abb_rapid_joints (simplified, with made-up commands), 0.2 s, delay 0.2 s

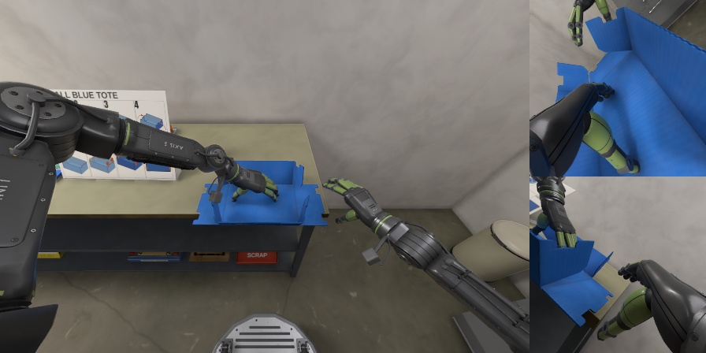R joints -13 57 -10 127 21 -15 34, 443 -212 52, 57 35 -75, 69 30 66, 96, tips 15 -12 123, 21 106 124, 4 106 125, -12 107 121, -28 103 103. L joints 107 21 -137 92 -25 19 106, 488 32 8, 14 -1 -99, -2 100 -2, 96, tips 15 23 117, 21 -116 118, 5 -117 119, -13 -117 116, -28 -114 95. Torso joints 369. Base. Head 0 46. Camera 100 -1 519, 70 0 -72, 0 -100 0
T_ROB_R: MoveAbsJ [-12.5,56.7,-10.3,127.1,20.8,-15.5,33.7], v10, fine, tool0;
T_ROB_R: g_MoveTo 96.0;
T_ROB_R: Set_thumb [15.0,-12.3,122.9];
T_ROB_R: Set_index [21.1,105.6,124.1];
T_ROB_R: Set_middle [4.1,106.3,125.2];
T_ROB_R: Set_ring [-12.3,106.9,121.4];
T_ROB_R: Set_little [-27.8,102.9,103.1];
T_ROB_L: MoveAbsJ [107.4,21.3,-137.3,91.8,-25.1,19.5,106.1], v10, fine, tool0;
T_ROB_L: g_MoveTo 96.0;
T_ROB_L: Set_thumb [15.4,22.9,116.9];
T_ROB_L: Set_index [21.2,-116.1,118.0];
T_ROB_L: Set_middle [4.7,-116.6,118.8];
T_ROB_L: Set_ring [-12.6,-116.6,116.0];
T_ROB_L: Set_little [-28.3,-113.7,95.4];
Set_torso [369.2];
Set_base [0.0,0.0,0.0];
Set_head [0.0,45.8];

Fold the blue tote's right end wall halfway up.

T_ROB_R: MoveAbsJ [-18.9,28.7,-7.4,124.4,2.3,-15.3,25.7], v600, fine, tool0;
T_ROB_R: Set_thumb [14.6,-12.2,123.4];
T_ROB_R: Set_index [21.0,105.3,124.2];
T_ROB_R: Set_middle [4.1,105.5,124.8];
T_ROB_R: Set_ring [-12.3,106.3,121.4];
T_ROB_R: Set_little [-28.1,104.7,102.0];
T_ROB_L: MoveAbsJ [105.9,21.2,-137.2,91.0,-25.2,19.3,105.7], v30, fine, tool0;
T_ROB_L: Set_thumb [16.4,21.0,117.9];
T_ROB_L: Set_index [21.2,-115.4,118.1];
T_ROB_L: Set_middle [2.6,-116.6,119.8];
T_ROB_L: Set_ring [-12.6,-116.4,115.9];
T_ROB_L: Set_little [-27.8,-113.7,95.0];
Set_base [0.1,0.0,0.0];
